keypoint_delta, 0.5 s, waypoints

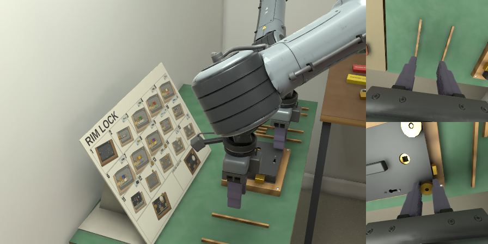R 259 762 1146, 0 100 0, 34 0 94, 23. L 107 696 836, 0 100 0, 31 0 95, 40. Base. Camera 826, -1 52 86, 100 2 0

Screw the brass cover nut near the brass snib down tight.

R500501500495500539506500461 L500500500 B500500500
